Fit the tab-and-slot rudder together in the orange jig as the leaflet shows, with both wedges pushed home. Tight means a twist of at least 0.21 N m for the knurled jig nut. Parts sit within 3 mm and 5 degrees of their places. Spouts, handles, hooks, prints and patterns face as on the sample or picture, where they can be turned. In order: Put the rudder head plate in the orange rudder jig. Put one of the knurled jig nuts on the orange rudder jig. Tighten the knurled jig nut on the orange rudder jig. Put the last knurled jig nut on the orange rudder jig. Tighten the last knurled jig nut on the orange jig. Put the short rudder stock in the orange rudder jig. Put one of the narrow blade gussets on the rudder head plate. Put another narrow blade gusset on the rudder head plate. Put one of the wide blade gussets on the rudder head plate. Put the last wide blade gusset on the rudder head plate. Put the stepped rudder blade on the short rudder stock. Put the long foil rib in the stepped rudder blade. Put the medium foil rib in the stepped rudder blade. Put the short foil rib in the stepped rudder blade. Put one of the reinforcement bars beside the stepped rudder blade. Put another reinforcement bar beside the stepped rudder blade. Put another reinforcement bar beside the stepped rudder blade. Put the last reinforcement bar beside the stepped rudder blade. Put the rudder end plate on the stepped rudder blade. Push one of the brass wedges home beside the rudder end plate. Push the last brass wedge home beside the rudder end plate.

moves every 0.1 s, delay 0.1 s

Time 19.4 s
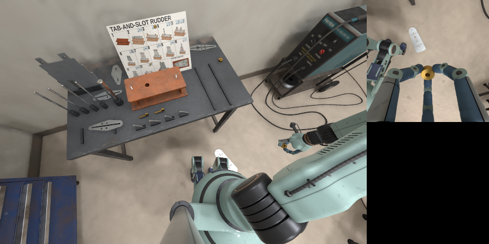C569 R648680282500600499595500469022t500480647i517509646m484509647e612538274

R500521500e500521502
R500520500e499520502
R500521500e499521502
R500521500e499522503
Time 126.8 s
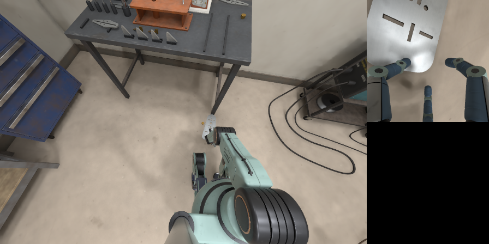C569 R577803319535592520589474462081t500452646i542524646m458524646e555659291

R497499491496494501500
R498500492496494501500
R498500492496493501500
R498501492496494501500
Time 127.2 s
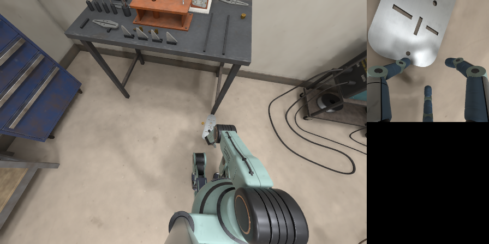C569 R575802316532593518592474471081t500451647i542524646m458524646e555657293

R498503494497495501500
R499505496498497501500
R499507499
R500506500
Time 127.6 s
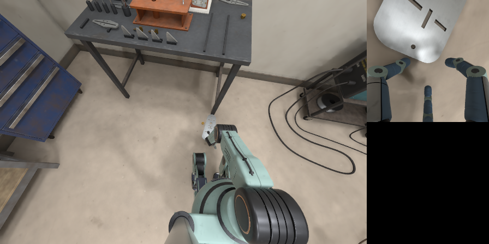C569 R575803314530594516594474479081t500451647i542524646m458524646e556657293

R500504500
hold
hold
hold
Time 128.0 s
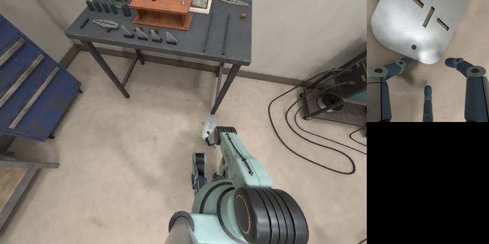C569 R575805314530594516594474479081t500451647i542524646m458524646e556660291

R501500503500499500500
R502500506
R502500508
R502500510
R502499514
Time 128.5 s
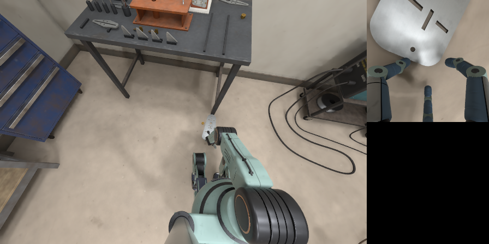C569 R575805315529594516594474480081t500452646i542524646m458524646e556660291

R503498518
R504497521
R505496522
hold
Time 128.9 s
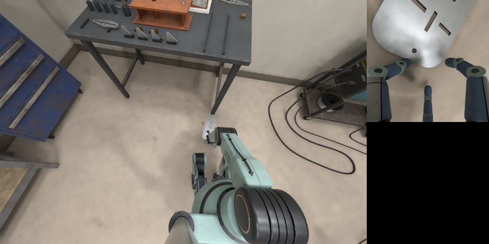C569 R575806316527595513596475484079t500453646i542524646m458524646e557660290

R505496521t500498502
hold
Rt500501502
hold
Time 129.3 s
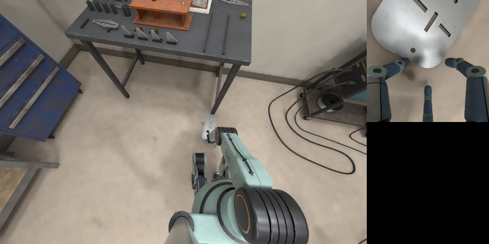C569 R575805316526596513596475487082t500450646i542524646m458524646e557660290

hold
Rt500502501
hold
hold
Rt500503501
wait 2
Rt500504501
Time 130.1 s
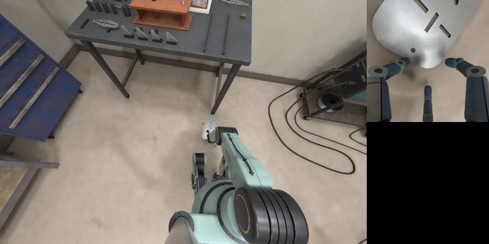C569 R575805316526596513596476488082t500450647i542524646m458524646e557660291

hold
R506496521
R506494522t500505500
R506491524
R506489525
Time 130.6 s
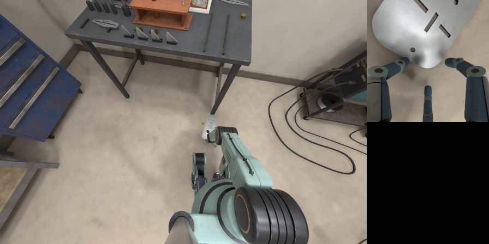C569 R575805316526596512596475488083t500449647i542524646m458524646e557660291

R505487525t500509500
R505486525t500512499
R505488525t500514499
Rt500516499
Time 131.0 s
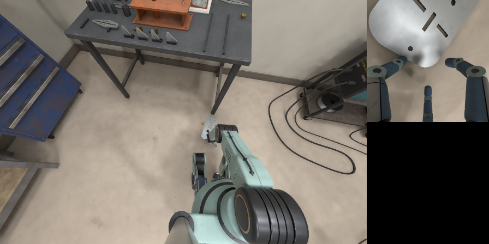C569 R575802317528595512596474489085t500444647i542524646m458524646e557657293

Rt500517498
Rt500518498
Rt500519498
Rt500518498
Rt500518498
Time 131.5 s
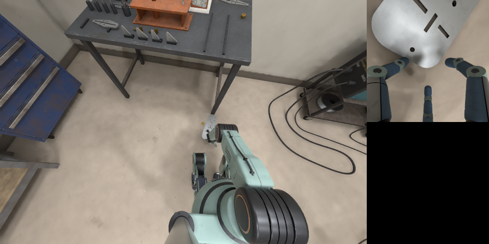C569 R575802316528595512596474489082t500449647i542524646m458524646e557657293

hold
hold
hold
hold
R505488526
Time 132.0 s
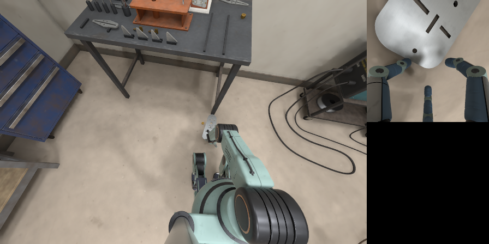C569 R575802316528595512596474489079t500453647i542524646m458524646e557657293

R505483526t500512498
R506482527t500511498
R506484527
Rt500509498
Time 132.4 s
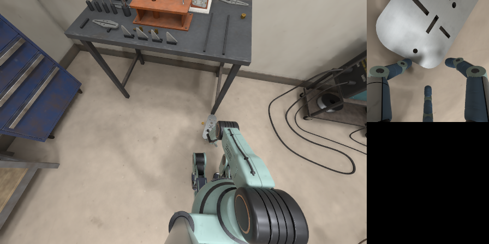C569 R575799316527595512596474488078t500455646i542524646m458524646e557653297

Rt500508499
hold
Rt500507499
hold
Rt500507499
R509495525508507498500
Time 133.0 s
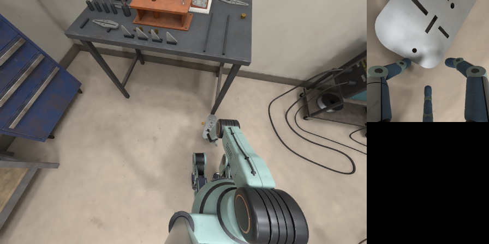C569 R575798317527596512596474489080t500453646i542524646m458524646e557651298

R513496525508506498500t500508500
R518497525507504499500
R521498525507503499500
R522500526508503498500
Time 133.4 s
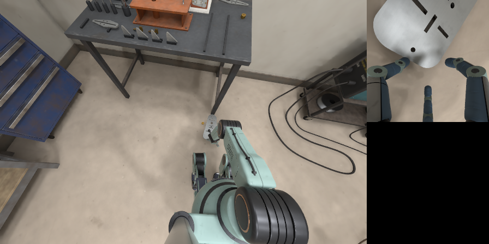C569 R578799316526596513597475494082t500450647i542524646m458524646e560652297

R520503526509503498500t500512499
R515505526
R510506525508507499500t500513499
R507504523t500514499
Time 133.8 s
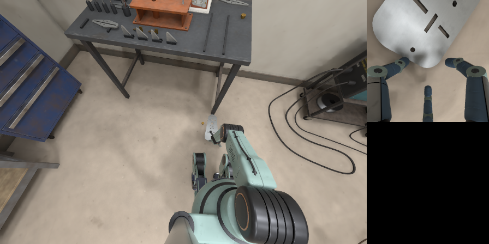C569 R583803316526595515597474500082t500449647i542524646m458524646e564656293

R506502521
R505499521
hold
Rt500510499
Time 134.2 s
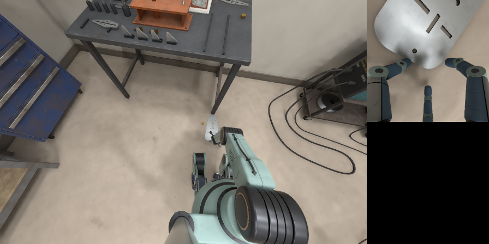C569 R584805316525596516597475500079t500454646i542524646m458524646e564660290

hold
Rt500508499
Rt500507500
hold
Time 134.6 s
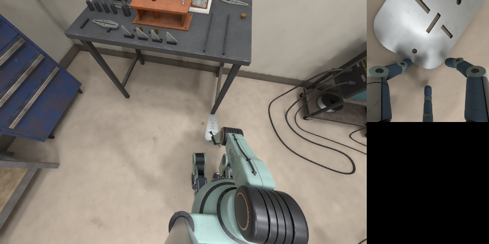C569 R584806316524596516597475499078t500455646i542524646m458524646e564660290

Rt500506500
Rt500506500
Rt500505500
Rt500505501
Rt500504501
hold
Rt500504500
